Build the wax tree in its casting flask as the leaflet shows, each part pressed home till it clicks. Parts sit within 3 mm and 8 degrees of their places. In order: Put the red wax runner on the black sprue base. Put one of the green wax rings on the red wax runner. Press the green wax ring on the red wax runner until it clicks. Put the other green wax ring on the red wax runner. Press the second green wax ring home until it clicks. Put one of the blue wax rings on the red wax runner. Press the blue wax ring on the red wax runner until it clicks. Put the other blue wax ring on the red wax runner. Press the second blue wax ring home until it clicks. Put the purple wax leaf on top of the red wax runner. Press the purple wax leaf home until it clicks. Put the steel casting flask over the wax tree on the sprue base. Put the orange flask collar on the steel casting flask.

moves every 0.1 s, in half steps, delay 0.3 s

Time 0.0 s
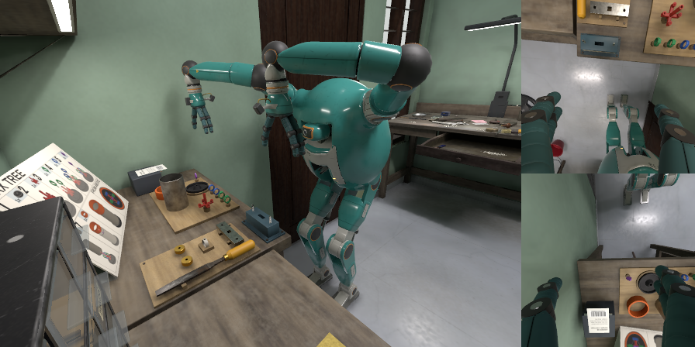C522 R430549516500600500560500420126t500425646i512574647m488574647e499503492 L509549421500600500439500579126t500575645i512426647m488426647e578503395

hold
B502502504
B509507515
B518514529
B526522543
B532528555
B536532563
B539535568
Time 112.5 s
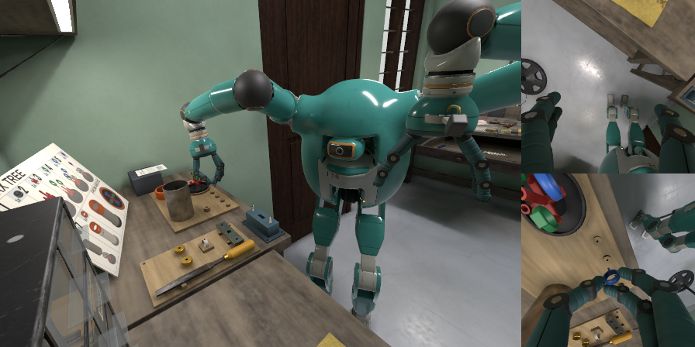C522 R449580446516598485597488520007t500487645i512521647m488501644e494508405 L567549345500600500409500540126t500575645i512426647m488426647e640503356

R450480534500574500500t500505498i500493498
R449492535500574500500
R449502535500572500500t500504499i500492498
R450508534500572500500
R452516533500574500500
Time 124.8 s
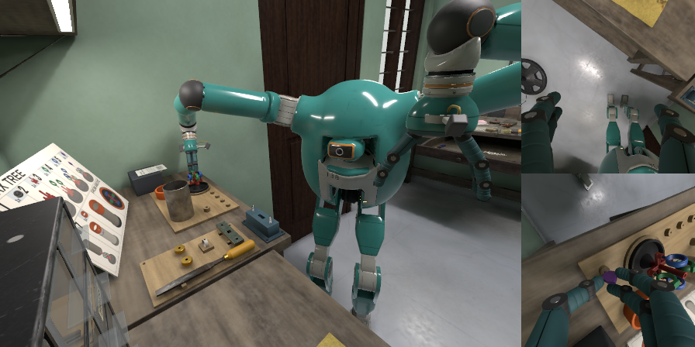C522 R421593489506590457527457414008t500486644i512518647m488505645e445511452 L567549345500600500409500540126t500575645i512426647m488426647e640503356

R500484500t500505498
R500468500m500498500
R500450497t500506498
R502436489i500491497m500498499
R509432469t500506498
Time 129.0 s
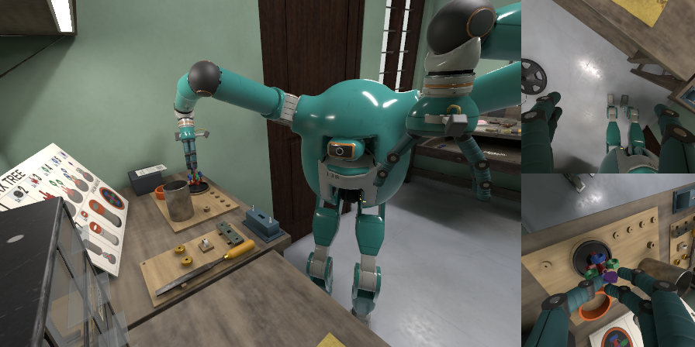C522 R427575468508590457531457415010t500484645i512521647m488502643e460500433 L567549345500600500409500540126t500575645i512426647m488426647e640503356

Rt500497501
hold
Rt500498501m500502500
R500498500t500497501
R499496498
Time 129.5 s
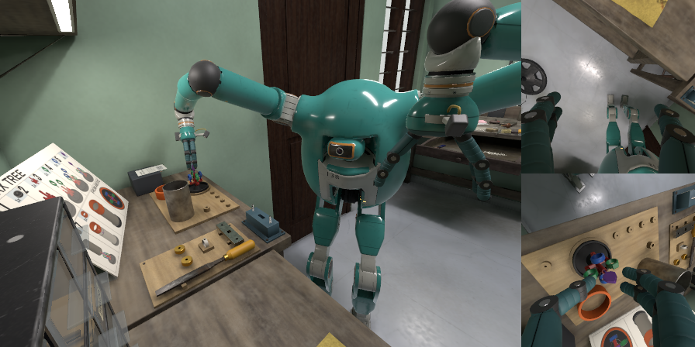C522 R427575468508590457531457415035t500474645i512527647m488525646e460499433 L567549345500600500409500540126t500575645i512426647m488426647e640503356

R500490497
R502478496t500500499
R504470492507500500500
R507464485520502503500t500501500
R512472472536504506500
R518492460553506508500
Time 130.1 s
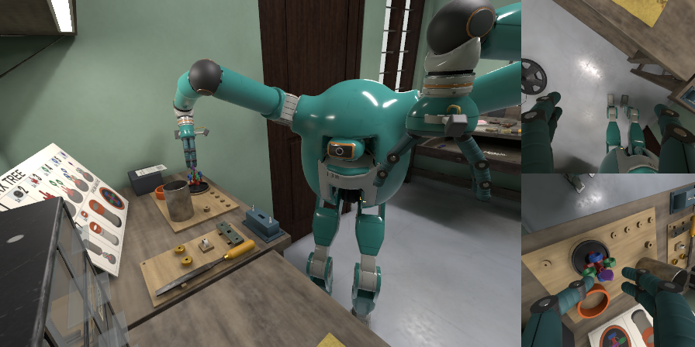C522 R427572468508590457531457415038t500471646i512527647m488526646e461498432 L567549345500600500409500540126t500575645i512426647m488426647e640503356

R519506461553504508500
R513506473536502506500
R506504488520502503500
hold
hold
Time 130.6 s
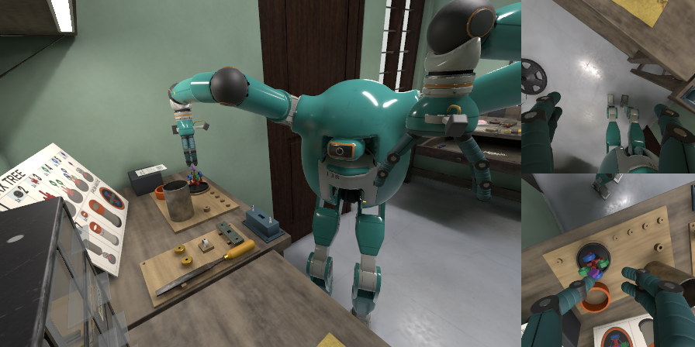C522 R431568461501600492529492405037t500472646i512527647m488526646e481507411 L567549345500600500408500540126t500575645i512426647m488426647e640503356

hold
hold
hold
R497500500
R494502499499502498500
R497504500
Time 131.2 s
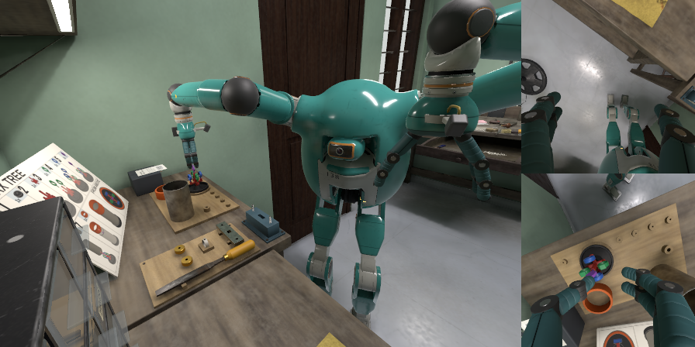C522 R431568460500600500528500404037t500472646i512527647m488526646e485511408 L567549345500600500409500540126t500575645i512426647m488426647e640503356

R500506500500500500500
R500508500
R500508500
R500508500
R500512500
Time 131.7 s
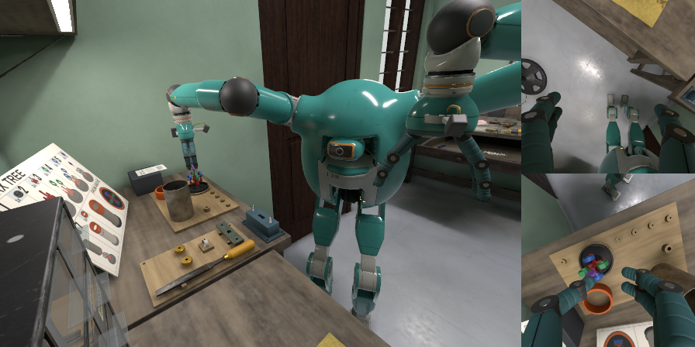C522 R431569460500600500528500404037t500472646i512527647m488526646e484512408 L567549345500600500409500540126t500575645i512426647m488426647e640503356

R500512500
R500512500t500499500
hold
Rt500498501
hold
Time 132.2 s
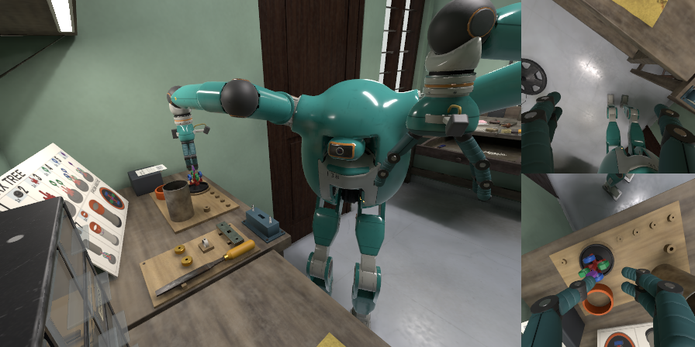C522 R431570460500600501528501404036t500474645i512527647m488526646e485513408 L567549345500600500409500540126t500575645i512426647m488426647e640503356

R500510497
Rt500497502
hold
R500508500
R500502500
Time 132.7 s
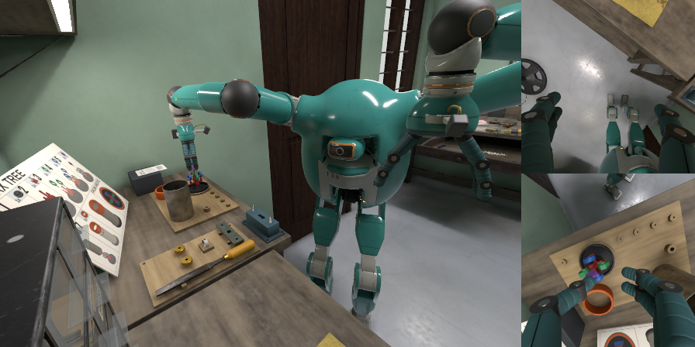C522 R431570460500600501528501404036t500473645i512527647m488526646e485513408 L567549345500600500409500540126t500575645i512426647m488426647e640503356

R500492503499500498500
R500482503
R501476502500500500500t500501500
R501484502
R500494500t500502499
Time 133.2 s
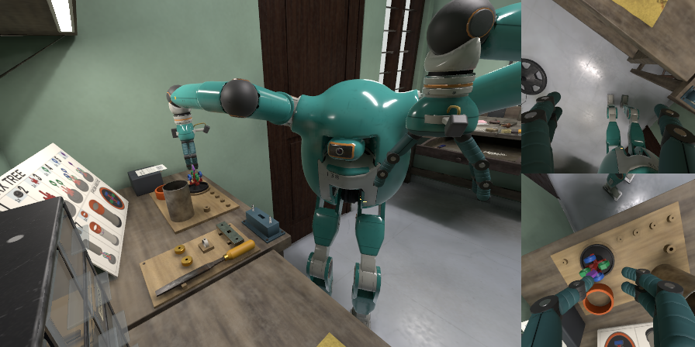C522 R431569460500600501528501404039t500471646i512527647m488526646e485513408 L567549345500600500409500540126t500575645i512426647m488426647e640503356

Rt500501499
hold
Rt500496500i500503500m500504500
R500496490500492500500t500488500i500512500m500512500
R499492478500484500500t500480500i500520500m500520500
R498492464500474500500t500475500i500526500m500526500
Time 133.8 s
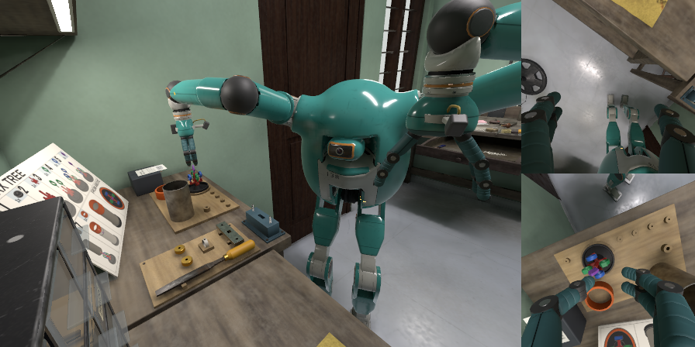C522 R431566460500600501528501404037t500472645i512527647m488526646e485511408 L567549345500600500409500540126t500575645i512426647m488426647e640503356

R499494454500466500500t500480500m500521500
R497496442500456500500i500512499
R496496431499450498500i500505499e533490491
R496498424497446500500e534486492
R496500424498444501500
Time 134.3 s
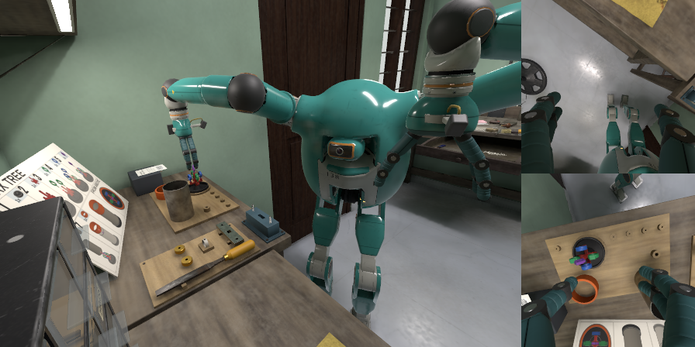C522 R430564452500600501549501413091t500445646i512553647m488553647e489510406 L567549345500600500409500540126t500575645i512426647m488426647e640503356

R497500428498442501500
R497500435500446500500
R497502442499450498500
R498502450497452500500
R498504457498456501500
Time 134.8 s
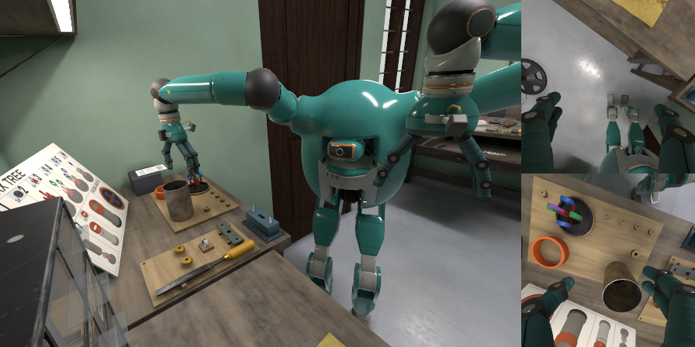C522 R429564432500600500586500449096t500443646i512556647m488556647e498508404 L567549345500600500409500540126t500575645i512426647m488426647e640503356

R498506467500464500500
R500510480500476500500
R500514493500488500500
R499510498500494500500
hold
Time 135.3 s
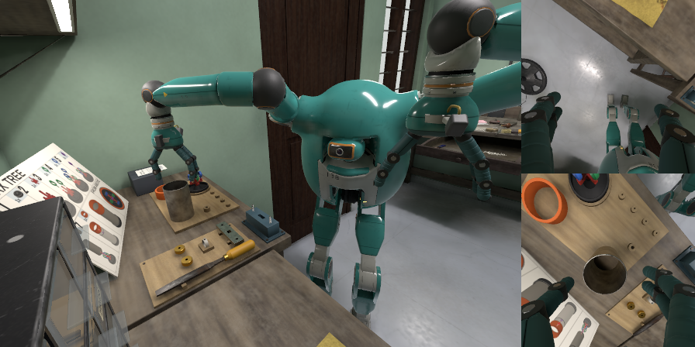C522 R429565420500600500599500486097t500443646i512556647m488556647e501508403 L567549345500600500409500540126t500575645i512426647m488426647e640503356

R500500500
hold
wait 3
R498512501t500510500i500491500m500492500
R494524502498502501500t500513500i500488500m500488500
R496530501i500488500m500488500
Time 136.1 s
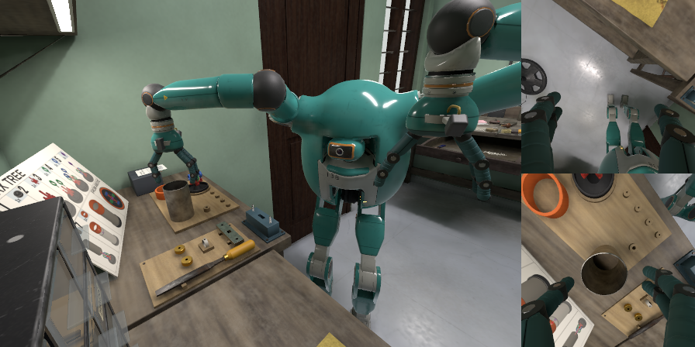C522 R429567419500600500600500490097t500443646i512556647m488556647e502509403 L567549345500600500409500540126t500575645i512426647m488426647e640503356

R498532501i500488500m500488500
R502530499t500492500i500488500m500488500e499508498
R500522500t500494500i500499500m500499500
R500512500t500504500i500497500m500498500
R498506501t500514499i500493499m500493499
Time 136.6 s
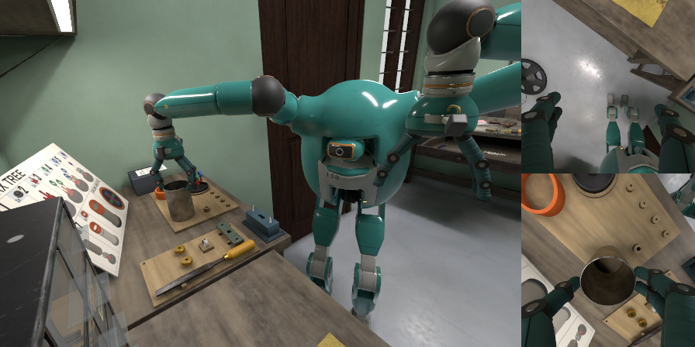C522 R428573420500600499599500489072t500453646i512543647m488543647e501512402 L567549345500600500409500540126t500575645i512426647m488426647e640503356

Rt500522498i500485498m500485498
Ri500484498m500484498
Rt500519498i500483498m500484498
hold
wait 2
R502498499
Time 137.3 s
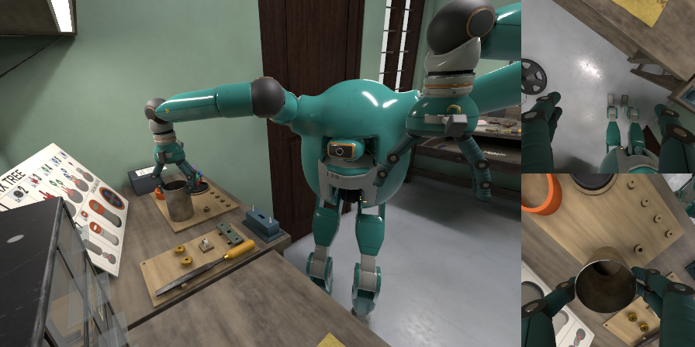C522 R428576420500600499599500489069t500453646i512539646m488539647e501513402 L567549345500600500409500540126t500575645i512426647m488426647e640503356

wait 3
R500482500
R501466502
R500448503500498500500
R499438506500492500500
R500422517500482500500
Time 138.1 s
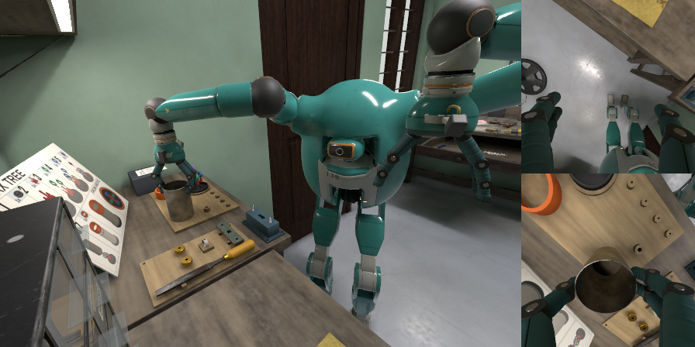C522 R428574420500600500599500489069t500453646i512539647m488539647e501512402 L567549345500600500409500540126t500575645i512426647m488426647e640503356

R502416533500470500500
R501424556500454500500
R501440576502444499500e488440531
R501456589502440499500e483438537
R500470594500436500500e481440541
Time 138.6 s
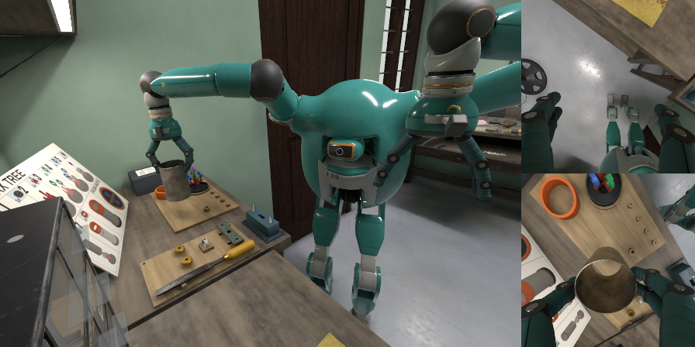C522 R428557423500600499600500503069t500453646i512539647m488539647e501502405 L567549345500600500409500540126t500575645i512426647m488426647e640503356

R500482594501438502500e481446541
R501488589501442502500
R501492579500446500500
R502496568500452500500
R501498556501456502500
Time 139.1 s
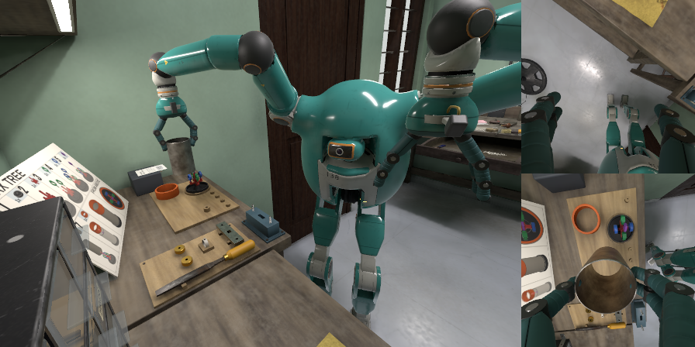C522 R428546447500600500583500555069t500453646i512539647m488539647e496486415 L567549345500600500409500540126t500575645i512426647m488426647e640503356

R500500544503462500500e487488519
R501504532503470500500e484504505
R500506520500478500500e488506501
R500502510500488500500e495498504
R501500504500496500500
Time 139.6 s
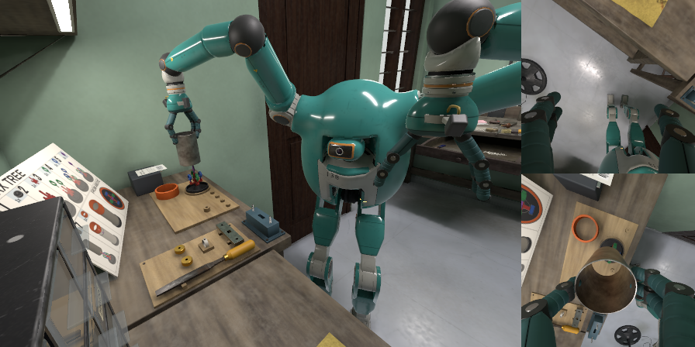C522 R429546465500600500552500586069t500453646i512539647m488539647e491477425 L567549345500600500409500540126t500575645i512426647m488426647e640503356

hold
hold
hold
hold
hold
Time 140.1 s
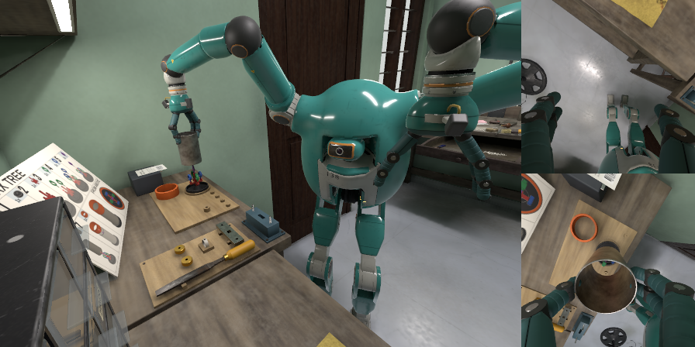C522 R429547467500600500542500591069t500453646i512539647m488539647e490477426 L567549345500600500409500540126t500575645i512426647m488426647e640503356

R501506502
R501516502
R501528502
R501536502
R498544501
R500552500
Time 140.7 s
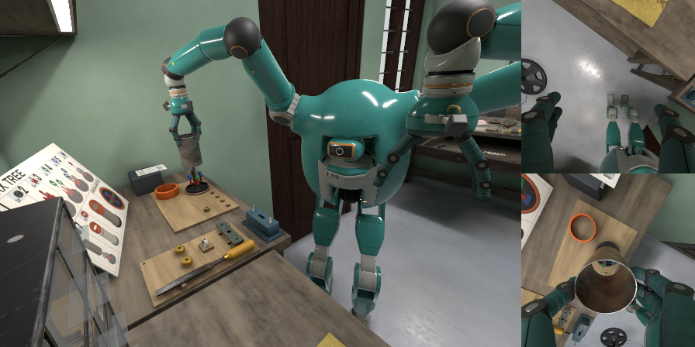C522 R429549468500600500542500591069t500453646i512539647m488539647e489478425 L567549345500600500409500540126t500575645i512426647m488426647e640503356

R500558500
R500556500
R500550500
R501540502
R501530502
